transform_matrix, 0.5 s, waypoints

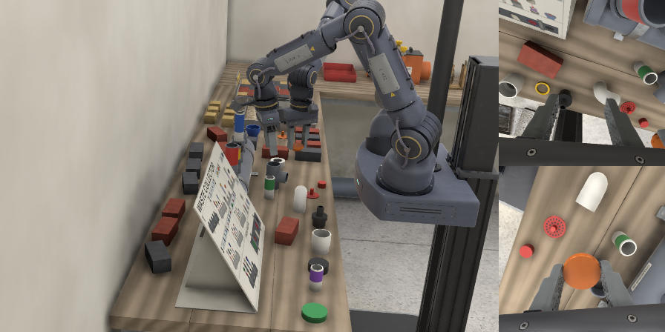R 365 -82 182, 0 0 -100, 86 51 0, 41. L 444 112 240, -17 -5 -98, 25 -97 1, 52. Base. Camera 415 1753 859, 5 -92 -38, -100 -7 5
right matrix: -0.515 0.857 0.001 0.365 0.857 0.515 0.001 -0.082 0.000 0.002 -1.000 0.182; gripper: 0.041
left matrix: 0.954 0.246 -0.174 0.444 0.240 -0.969 -0.055 0.112 -0.182 0.010 -0.983 0.240; gripper: 0.052
base: 0.000 0.000 0.000

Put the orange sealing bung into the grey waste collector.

right matrix: -0.052 0.999 0.000 0.469 0.999 0.052 -0.001 -0.185 -0.001 0.000 -1.000 0.203; gripper: 0.031
left matrix: 0.583 0.770 -0.260 0.340 0.701 -0.638 -0.318 0.146 -0.411 0.003 -0.912 0.177; gripper: 0.055
